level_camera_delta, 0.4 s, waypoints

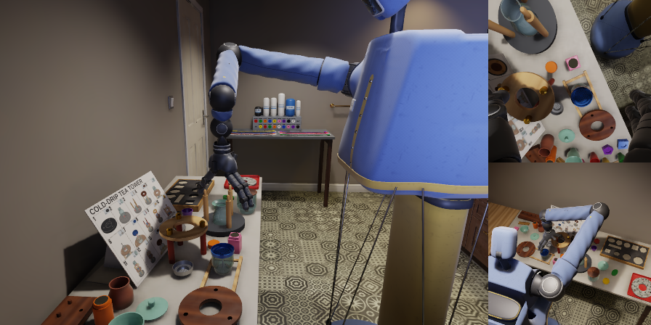R -79 425 1012, 0 100 0, 81 1 -59, 152, tips 0 -112 163, 15 110 165, -15 110 165. Base. Camera 661, 0 27 96, 100 1 0

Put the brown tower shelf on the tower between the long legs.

R488493348500495500500t500499500i500500500m500500500 B500500500
